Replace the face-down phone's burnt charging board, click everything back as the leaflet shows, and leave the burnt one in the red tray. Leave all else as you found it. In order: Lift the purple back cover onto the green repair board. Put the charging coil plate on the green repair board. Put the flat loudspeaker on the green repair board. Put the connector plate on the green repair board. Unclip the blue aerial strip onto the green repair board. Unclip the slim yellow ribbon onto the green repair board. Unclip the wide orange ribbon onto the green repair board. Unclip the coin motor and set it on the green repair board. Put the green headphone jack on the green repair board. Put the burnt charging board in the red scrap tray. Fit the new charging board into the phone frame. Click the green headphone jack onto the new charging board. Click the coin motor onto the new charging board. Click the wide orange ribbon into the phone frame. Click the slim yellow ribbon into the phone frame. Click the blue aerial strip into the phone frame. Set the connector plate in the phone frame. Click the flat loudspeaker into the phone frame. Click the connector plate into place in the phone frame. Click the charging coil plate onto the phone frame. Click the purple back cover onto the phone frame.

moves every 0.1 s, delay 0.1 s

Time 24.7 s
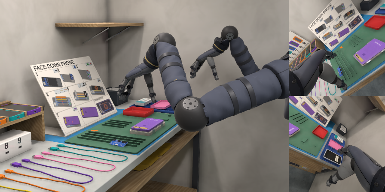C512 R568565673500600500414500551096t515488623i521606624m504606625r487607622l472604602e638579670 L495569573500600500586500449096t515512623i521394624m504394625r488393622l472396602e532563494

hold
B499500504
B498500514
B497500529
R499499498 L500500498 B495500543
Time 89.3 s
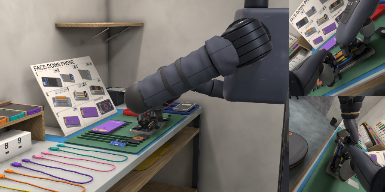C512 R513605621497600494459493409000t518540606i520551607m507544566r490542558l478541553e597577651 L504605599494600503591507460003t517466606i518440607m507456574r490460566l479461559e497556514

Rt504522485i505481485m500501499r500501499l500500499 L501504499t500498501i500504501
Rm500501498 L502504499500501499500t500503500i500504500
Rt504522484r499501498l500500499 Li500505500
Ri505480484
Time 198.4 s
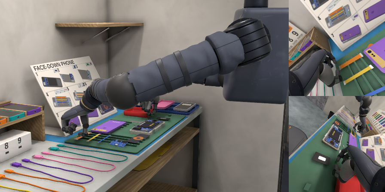C512 R508606650499600498452498412003t517533607i518557609m507545563r490543556l478542551e594565662 L438604572494600503591507460011t517472606i517435608m506456574r490460566l479461559e487545484

R500508500
R500506500
R500504500
R501503500
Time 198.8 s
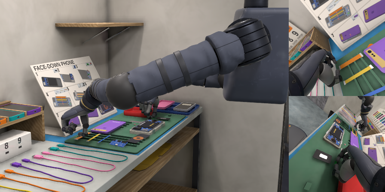C512 R508609650499600498452498412003t517533607i518557609m507545563r490543556l478542551e593566661 L438604572494600503591507460011t517472606i517435608m506456574r490460566l479461559e487545484

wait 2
R500501500
R500500500t500504498i501495497
Rt500501499i500498499
Rt500499500i500501500
Rt500497500i500502500
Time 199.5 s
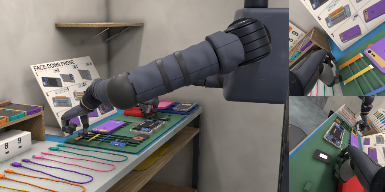C512 R508609650499600498452498412003t517533607i518557609m507545563r490543556l478542551e593566661 L438604572494600503591507460011t517472606i517435608m506456574r490460566l479461559e487545484

Rt500496500i500504500
Rt500494501i499509500m500499504r500499502l500499501
Rt500497500i499507499m500498507r500498506l501497503
Rm500498507r500499505l501498506
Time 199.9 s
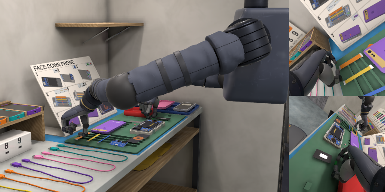C512 R508609650499600498452498412012t517527607i518565608m507544567r490542558l478541552e593566661 L438604572494600503591507460011t517472606i517435608m506456574r490460566l479461559e487545484

Rm500500506r500499503l501499503
R501499500m500501504r500500502l500500502
R501498500m500501503r500500502l500500502
R500497500r500500502
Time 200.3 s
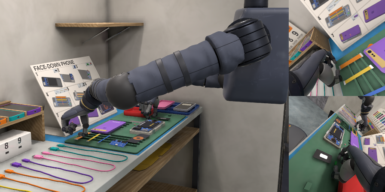C512 R508609650499600498452498412012t517528607i517566608m507544573r490541562l478540556e593566661 L438604572494600503591507460011t517472606i517435608m506456574r490460566l479461559e487545484

R500495500r500500502
R500492500r500500502l500500502
R500489500r500500502
hold
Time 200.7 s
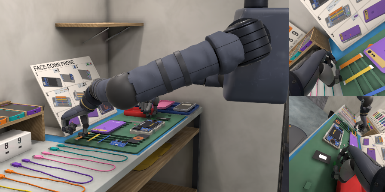C512 R508607650499600498452498412012t517528607i517566608m507544574r490541564l478540558e594565662 L438604572494600503591507460011t517472606i517435608m506456574r490460566l479461559e487545484

R500497499r500499501l501500501
Rr500499501
hold
R500500500
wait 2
R500488500t500501500i500499500
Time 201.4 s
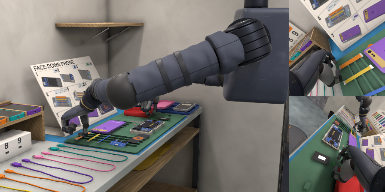C512 R508605650499600498452498412012t517528607i517566608m507544574r490540566l479540559e593565662 L438604572494600503591507460011t517472606i517435608m506456574r490460566l479461559e487545484

R500477499t500504499i500497499m500500499r500500498l500500499
R501476494t500501500i500499500m500500501r499500500l500499500
R502484486t500503499i500497499m499500500r500500499l500500499
R503492474t500501500i500497500m499500501r500500501l500500501
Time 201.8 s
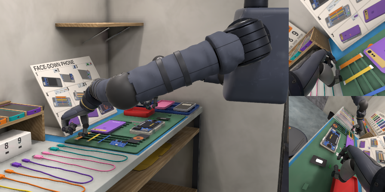C512 R508597649499600498452498412009t517530606i518565608m507544574r490540565l479539559e593563664 L438604572494600503591507460011t517472606i517435608m506456574r490460566l479461559e487545484

R504498465t500500499i500498500
R505503462t500502499i500497499m500500498r500501498l500500499
R505505466499499500500t500499500i500499500m500500501r500501500l501500500
R503508475t500502500i500497499m500500499r500500499l500500499
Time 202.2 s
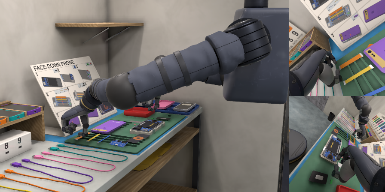C512 R510597634499600498453498412006t517532605i518562607m506544573r490541565l478539559e595564662 L438604572494600503591507460011t517472606i517435608m506456574r490460566l479461559e487545484

R501509485t500500501i500499500m500500501r500499501l500500501
R501509493t500503500i500497499m500500499r500500499l500500499e502507494
R501507498t500500501i500501501m500500501r500500501l500500501
hold
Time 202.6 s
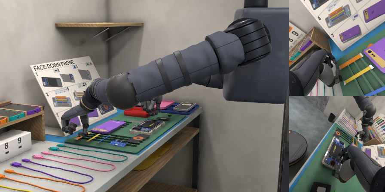C512 R510600629499600498453498412004t517533606i518560607m506543573r490540565l479539559e596568660 L438604572494600503591507460011t517472606i517435608m506456574r490460566l479461559e487545484

R500501500
hold
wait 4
R500506500
R500512500
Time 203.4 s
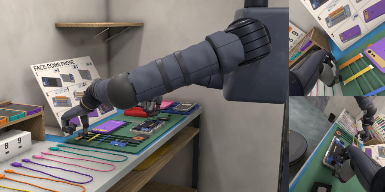C512 R510601629499600497453497412005t517532607i518562608m506543574r490540566l478539560e596568659 L438604572494600503591507460011t517472606i517435608m506456574r490460566l479461559e487545484

R500513500
R500508500
R500505500
R500503500
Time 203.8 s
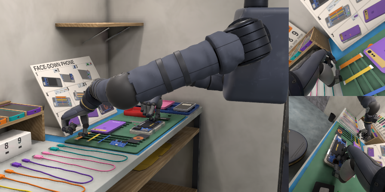C512 R510606629499600497453497412005t517532607i518562608m506543574r490540566l478539560e596569658 L438604572494600503591507460011t517472606i517435608m506456574r490460566l479461559e487545484

R500503500
hold
Ri499501501
R501502501501500500500
hold
